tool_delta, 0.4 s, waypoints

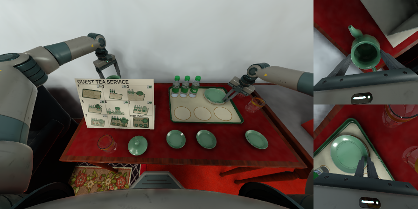R 491 569 515, -12 99 12, 70 17 -69, 11. L -326 465 622, 0 100 0, -56 0 -83, 109. Base. Head 0 50. Camera 593, -1 77 64, 100 2 0

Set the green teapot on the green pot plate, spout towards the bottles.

R500502506499500500519 L502499433500500464490 B500500500
